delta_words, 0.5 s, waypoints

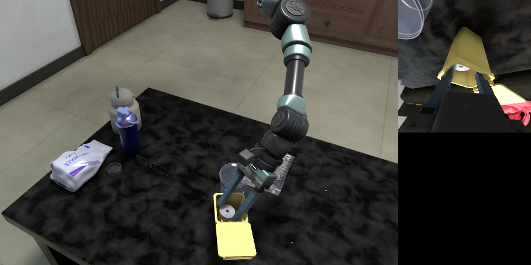R 73 626 444, -49 82 -29, 52 1 -86, 45. Camera 735, 0 66 75, 100 0 0

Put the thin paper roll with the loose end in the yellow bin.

R right 2 up 32 tipaway 0
